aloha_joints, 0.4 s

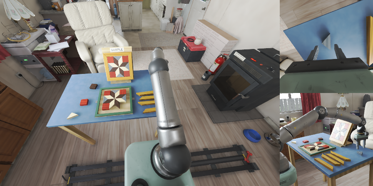R joints -4 61 -24 55 23 68 86, 725 -76 64, 0 0 -100, -98 22 0, 54. Torso joints 464. Base. Camera 8 142 689, 62 -6 -78, -10 -99 0
[-0.078, 1.059, -0.422, 0.967, 0.394, 1.181, 1.499, 0.49, 0.464, 0.000, 0.000, 0.000]

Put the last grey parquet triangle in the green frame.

[-0.076, 1.060, -0.422, 0.971, 0.395, 1.172, 1.497, 0.49, 0.464, 0.000, 0.000, 0.000]
